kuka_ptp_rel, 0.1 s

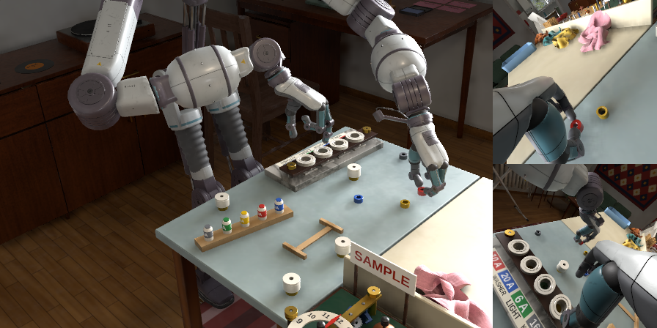R joints 42 46 -55 127 26 -74 46, 539 -97 911, 1 0 -100, 94 34 1, 48, tips 21 11 153, 21 105 154, 8 54 93. L joints 65 21 -69 68 39 -49 31, 838 12 806, 0 -1 -100, -94 34 0, 6, tips 24 -37 134, 27 -74 136, 9 -54 84. Torso joints 550. Base. Camera 1504 -1176 1673, -65 57 -51, 68 73 -6

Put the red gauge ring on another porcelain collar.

R: PTP_REL {A1 -0.06, A2 0.74, A3 0.31, A4 0.22, A5 0.57, A6 0.38, A7 -0.15}
R: GRIP(48.3)
L: PTP_REL {A1 -0.76, A2 2.33, A3 -0.40, A4 4.71, A5 -1.13, A6 -1.46, A7 2.40}
L: GRIP(0.0)
